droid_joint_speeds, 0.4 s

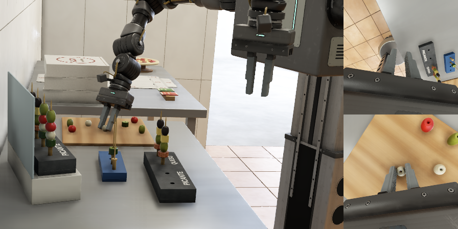R joints 75 78 -123 115 -14 -18 -101, 412 -422 27, 43 25 -87, 50 -87 0, 21. L joints 132 43 -127 129 -66 19 -154, 420 300 299, 0 0 -100, 57 -82 0, 20. Torso joints 839. Camera 1108 1099 490, -51 -83 -24, -86 51 7

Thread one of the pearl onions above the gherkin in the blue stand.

[0.14, 0.09, 0.08, 0.15, -0.23, -0.04, 0.09, 0.84, 0.00, 0.00, 0.00, 0.00, 0.00, 0.00, 0.00, 0.82, 0.000]
